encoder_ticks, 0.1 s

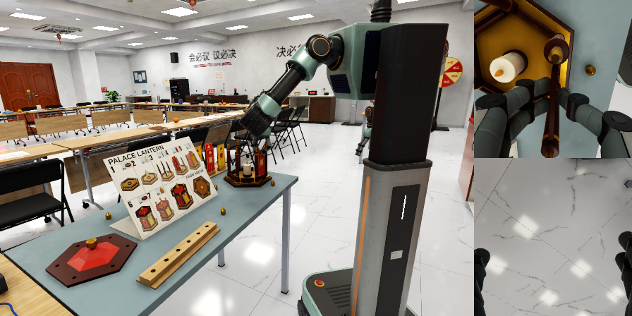R joints 7 14 94 15 -100 -89, 453 -320 829, 0 0 -100, 0 100 0, 126, tips 0 -75 146, 12 74 147, -12 74 147. L joints -16 45 124 40 -97 70, 343 366 906, 4 4 -100, -68 -73 -6, 2, tips 0 11 145, 12 -8 147, -12 -8 147. Torso joints 791. Base. Camera -882 697 1249, 95 -16 -28, -18 -98 -3
2125,2212,3113,2214,907,1034,126,0,-75,146,12,74,147,-12,74,147,1862,2562,3463,2509,942,2849,2,0,11,145,12,-8,147,-12,-8,147,791,0,0,2048

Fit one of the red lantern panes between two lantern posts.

2125,2213,3114,2214,906,1035,126,0,-75,146,12,74,147,-12,74,147,1861,2562,3462,2508,942,2849,7,0,13,145,12,-11,147,-12,-11,146,791,0,0,2048
